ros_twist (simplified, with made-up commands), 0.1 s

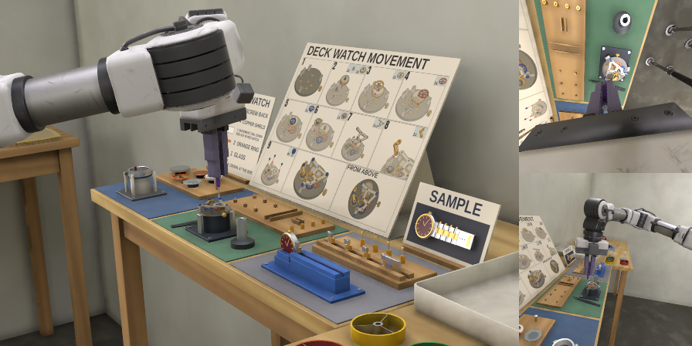R 667 205 943, 1 0 -100, -81 -59 -1, 8. Base. Camera 369 -1132 1281, 26 93 -25, 96 -28 -5

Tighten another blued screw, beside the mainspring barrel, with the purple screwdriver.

twist: {linear: {x: -0.002, y: -0.002, z: -0.003}, angular: {x: -0.03, y: 0.00, z: 2.07}}
gripper: {position: 0.000}
cmd_vel: {linear: {x: 0.000, y: 0.000}, angular: {z: 0.00}}
